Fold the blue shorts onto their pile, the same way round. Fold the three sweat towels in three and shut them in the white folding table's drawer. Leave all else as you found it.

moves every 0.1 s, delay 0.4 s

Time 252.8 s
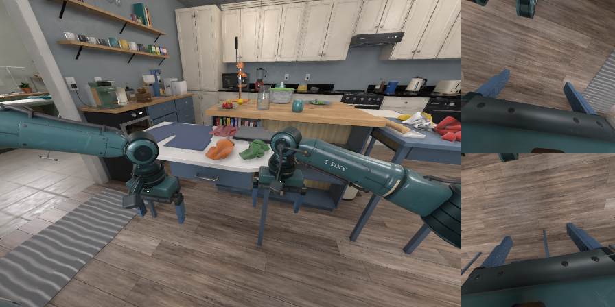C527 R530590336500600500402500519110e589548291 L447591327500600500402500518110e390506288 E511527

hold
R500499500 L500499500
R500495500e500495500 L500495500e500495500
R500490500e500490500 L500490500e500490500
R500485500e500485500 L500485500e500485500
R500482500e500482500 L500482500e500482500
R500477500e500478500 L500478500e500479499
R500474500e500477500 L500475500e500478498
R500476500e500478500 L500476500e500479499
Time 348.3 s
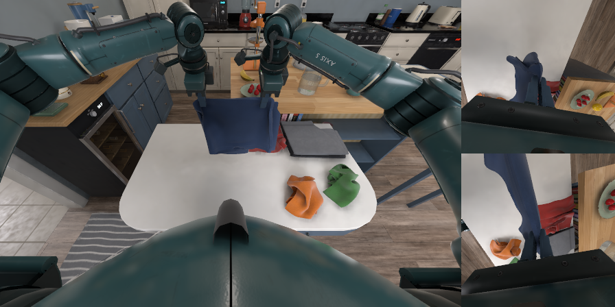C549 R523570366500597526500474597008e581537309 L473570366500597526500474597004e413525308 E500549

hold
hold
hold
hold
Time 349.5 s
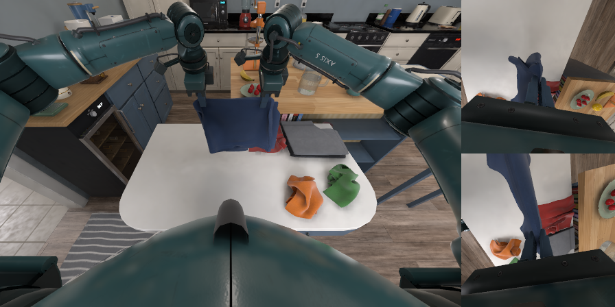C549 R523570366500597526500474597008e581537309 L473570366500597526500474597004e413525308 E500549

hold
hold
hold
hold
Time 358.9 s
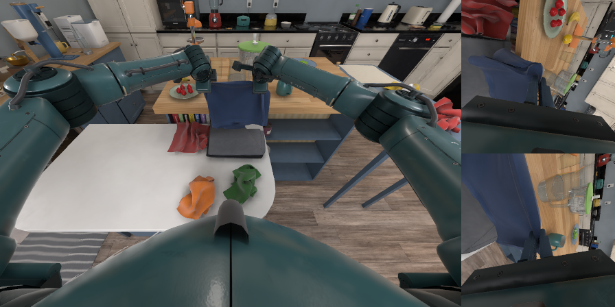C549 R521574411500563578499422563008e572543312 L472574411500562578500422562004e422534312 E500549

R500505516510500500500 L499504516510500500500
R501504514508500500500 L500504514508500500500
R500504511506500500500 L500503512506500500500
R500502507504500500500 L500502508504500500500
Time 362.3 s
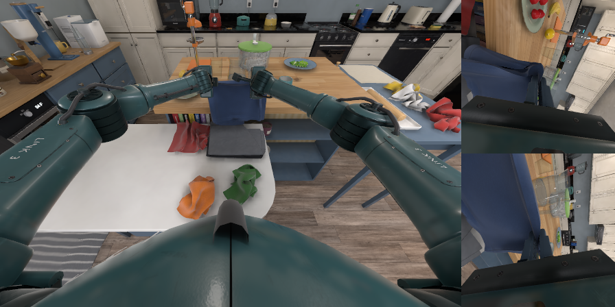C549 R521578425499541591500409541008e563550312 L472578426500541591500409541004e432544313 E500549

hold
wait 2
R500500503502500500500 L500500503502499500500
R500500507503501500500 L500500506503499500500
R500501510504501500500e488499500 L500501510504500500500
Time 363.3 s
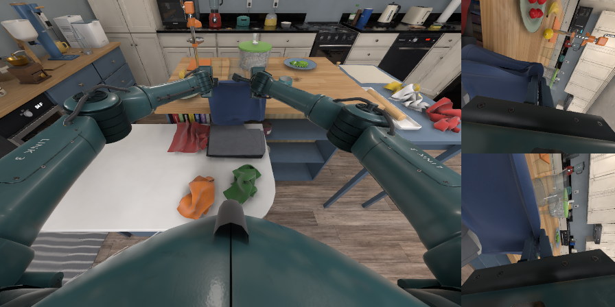C549 R521579427500539592500408539008e561551313 L472579427500539592500408539004e433545313 E500549

R500513497498500500500e499499500 L500514497498500500500
R501512493498500500500e507498501 L500513493498500500500
R500512490498500500500 L500512490498500500500
R500511488498500500500 L500511488498500500500
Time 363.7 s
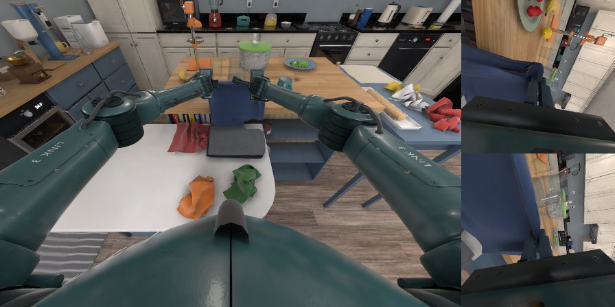C549 R521583430499536593500407536008e555550313 L472583430500537593500407537004e440548313 E500549

R500511487498500500500 L499511488498500500500
R500510487498500500500 L500510487498500500500e487499500
R500509487498500500500 L500510487498500500500
R500508487497500500500 L500509486497500500500
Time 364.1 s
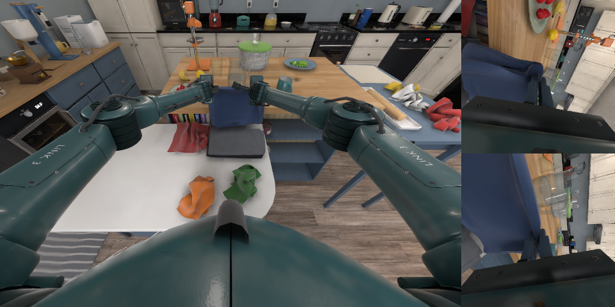C549 R521588427499539592500408539008e559550313 L472588427500539592500408539004e435549313 E500549

R501509486497500500500 L500510486497500500500
R500509486497500500500 L499509486497500500500
R500509486 L500509486497500501500
R500508486497500500500 L500508486497500501500
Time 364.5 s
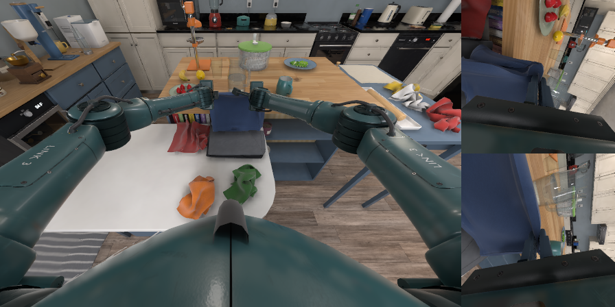C549 R521591422499542591500409542008e563551312 L472591422500542591500409542004e431549312 E500549

R500509486497500500500 L500509486497500500500
R500508487497500500500 L499509486497500500500
R500509486497500500500 L500509486497500500500
R500508486497500500500 L500508486
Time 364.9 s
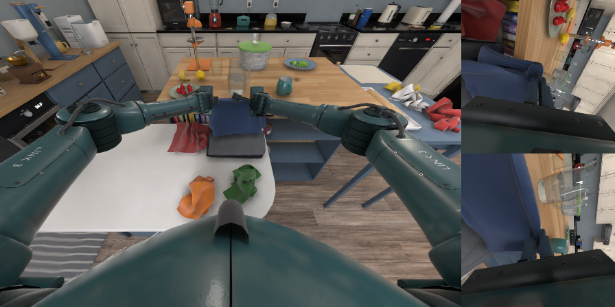C549 R522596415499546589500411546008e569552311 L473595415500546589500411546004e425550311 E500549

R501509486 L500509486497500500500
R500508488498500499500 L500508488497500500500
R500506490498500500500 L500506490
R500504492498500500500 L500505492499500500500
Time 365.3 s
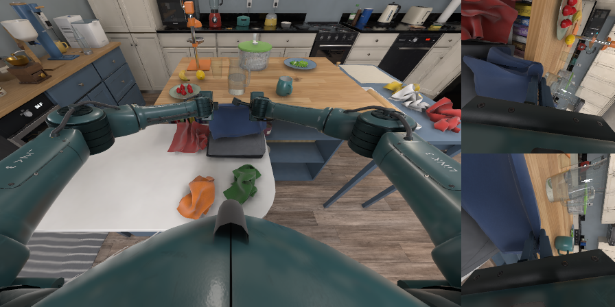C549 R521599410499550587500413550008e572552310 L472599410500549587500413549004e422551311 E500549

R500503494 L500503495499500500500
hold
L500501499
hold
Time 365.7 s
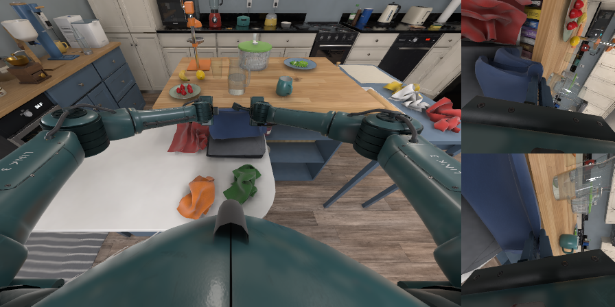C549 R522602405499552585500415552008e575553309 L472602405500552585500415552004e419552309 E500549

R500500500
L499499500
hold
hold
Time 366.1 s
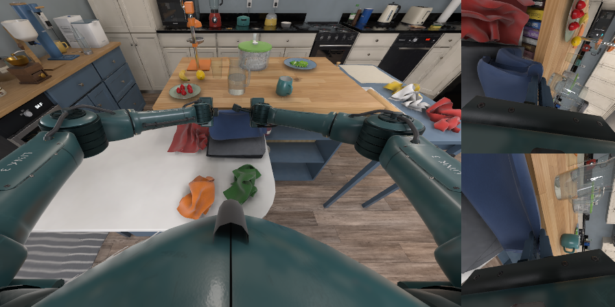C549 R522602404499553585499415553008e576553309 L473603404500553585500415553004e419552309 E500549

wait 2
R500501497499501500500 L500501498499499500500
R500503495 L500503495
R500505492498500500500 L500505491498500500500e496498499
R500506490 L500506489e495498499
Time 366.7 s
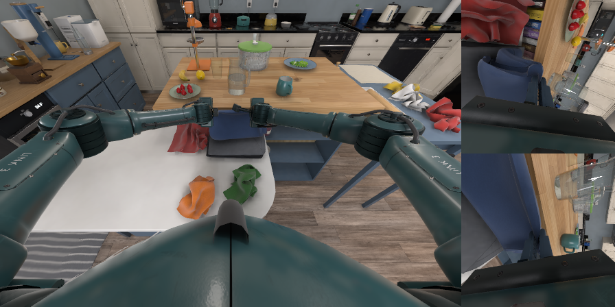C549 R522602404499553585499415553008e576554309 L472602404500553585500415553004e418552309 E500549

R500507488498500500500 L500506488498500500500
R500508487498500500500 L500508487497500500500
R500508487497500500500 L500509487497500500500
R500508487497500500500 L500509487498500500500
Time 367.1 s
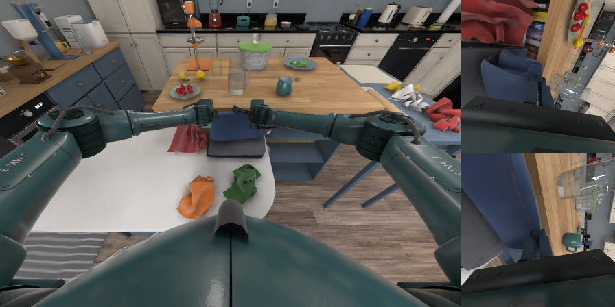C549 R521604402500555584500416555008e576554309 L472604402500554584500416554004e418552309 E500549

R500509487497500500500 L500509487498500500500
R500510488497500500500 L500510488497500500500
R500511489497500500500 L500511489496500500500
R500512489497500500500e502500499 L499512490496500501500
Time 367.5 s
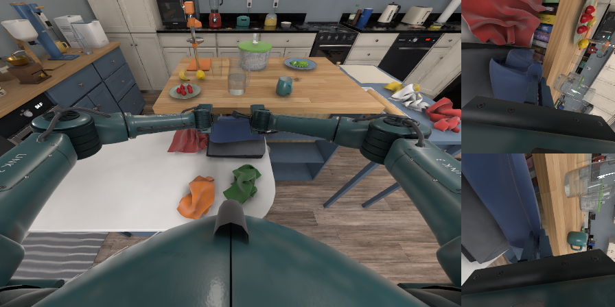C549 R521607397500557582500418557008e579555308 L472607397500557582500418557004e415552308 E500549

R500512489496500500500 L499513490497500501500
R500512491496500500500 L500513490497500500500
R500513491496500500500 L500513490496500500500
R500513491497500500500 L500512491496500500500
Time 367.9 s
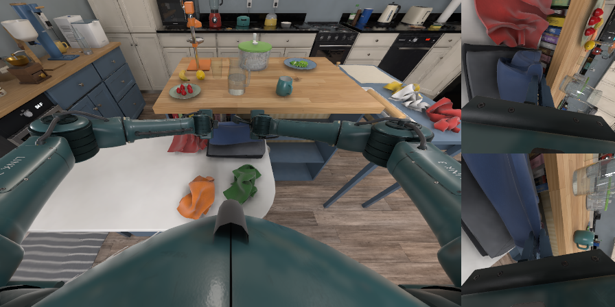C549 R522612392500561579500421561008e580556307 L472612392500561579499421561004e414554307 E500549

R500513491497500500500 L500513492496500500500
R500514491496500500500 L500514492496500500500
R500514492496500500500 L500514492496500500500
R500514493496500500500 L500514493496500500500
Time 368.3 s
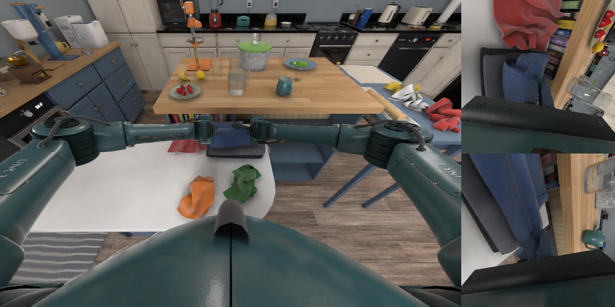C549 R522617388500565576500424565008e581557307 L472617387500565576500424565004e413555307 E500549

R500515493496500500500 L500515493496500500500
R500515493496500500500 L500515493496500500500
R500516493496500500500 L500516493496500500500e502503500
R500516494496500500500 L500516494496500500500e502501500
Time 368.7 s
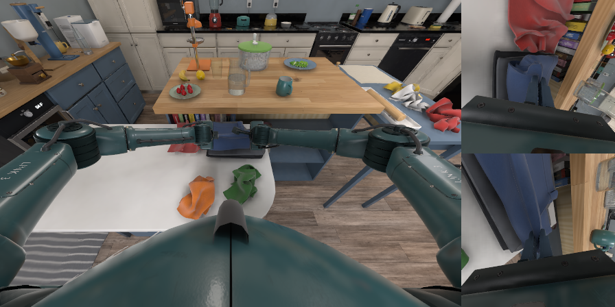C549 R522623384500569573500427569008e581559306 L472623384500569573500427569004e413557306 E500549

R500515494495500500500 L500515495496500500500
R500513495495500500500 L500513495495500500500
R499512496495500500500 L500512496495500500500
R500511497495500500500 L500510497496500500500
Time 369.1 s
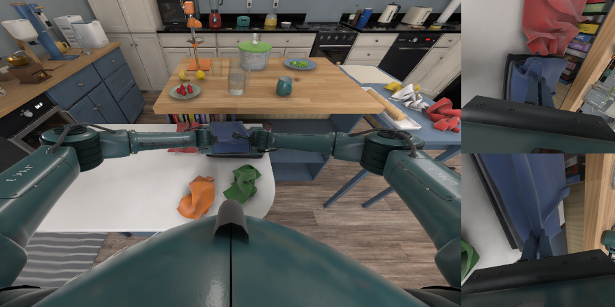C549 R522629381500573569500431573008e580561305 L473629381500573568500432573004e414559306 E500549

R500509498 L499509498497500500500
R500507498498500500500 L499506498
L500503499499500500500
L500502500
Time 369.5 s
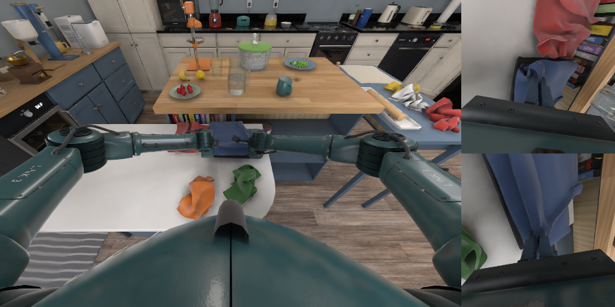C549 R522635379500578563500437578007e579563305 L473635379500577563500437577004e416561306 E500549

hold
hold
R501502497 L499501497
R501502495 L499501495
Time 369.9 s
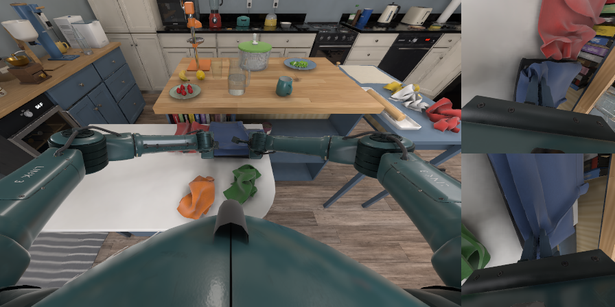C549 R521636379500579562500438579008e578564306 L473637379500578562500438578004e416561306 E500549

R501502494 L500501494
R501501495500500500509 L500501495499499500512
R501500498 L500500498
R500499501499500500519 L500499501500500500520
R500498503 L500498503
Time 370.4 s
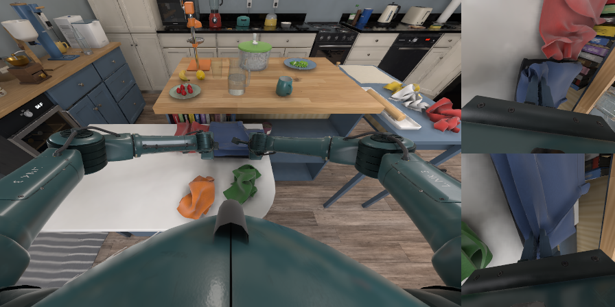C549 R521637377500579562500438579007e579564305 L472637378500578562500438578004e415562306 E500549

R499497503500500500511 L500497503500500500512
R500497503 L500497503
R500497503500500500505 L501497503500500500505
R500498503
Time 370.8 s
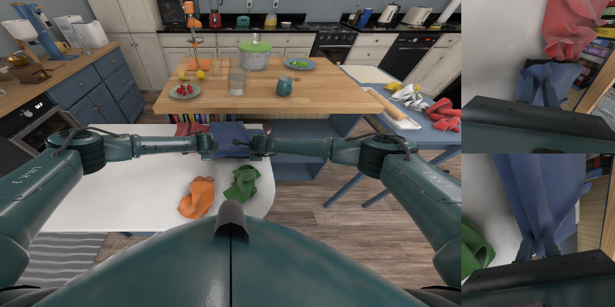C549 R522636376500579561500439579026e580563305 L472637376500579562500438579026e415561306 E500549

L500499501
hold
R500499500 L500499500
R500497497 L500497497
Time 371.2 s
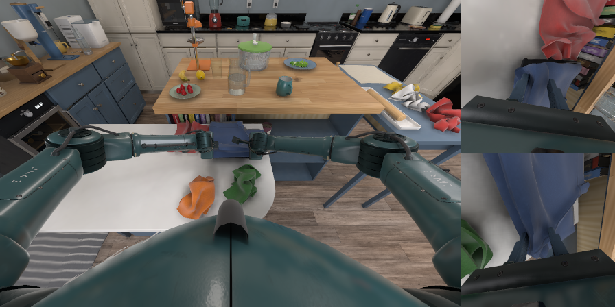C549 R522635377500579561500439579040e579563305 L472636378500579562499438579040e415561306 E500549

R500494492 L500494493
R500490488 L500490488
R500487485 L500488484
R500485484 L500486483
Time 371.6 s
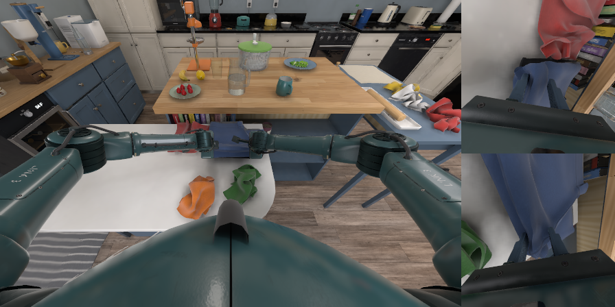C549 R522635378500579561500439579040e579563305 L473635378500579562499438579040e415561306 E500549

R500485484 L500485483
R500483484498500500500e509488500 L499483484498500501500
R500481484495500500500 L500481484495500501500e493485501
R500479486493500500500 L500479486493500500500e494481502
